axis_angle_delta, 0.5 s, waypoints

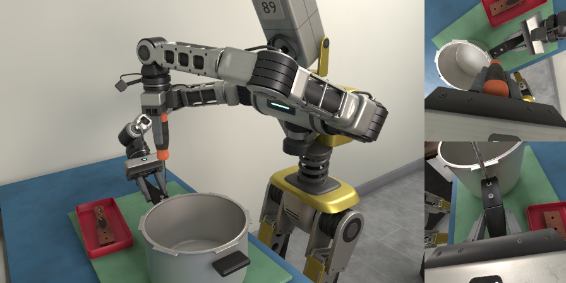R 461 -124 122, -3 74 -67, 100 3 0, 40. L 457 -52 321, 0 0 -100, -64 -77 -1, 35. Base. Camera 766 728 611, -47 -81 -35, -86 52 -3

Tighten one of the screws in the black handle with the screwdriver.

right position: 0.0 0.0 0.0; rotation: 0.93 0.16 -0.32 0.1; gripper: 3.0
left position: 0.0 0.0 -0.3; rotation: 0.00 0.00 -1.00 67.0; gripper: 2.5
base: 0.0 0.0 0.0
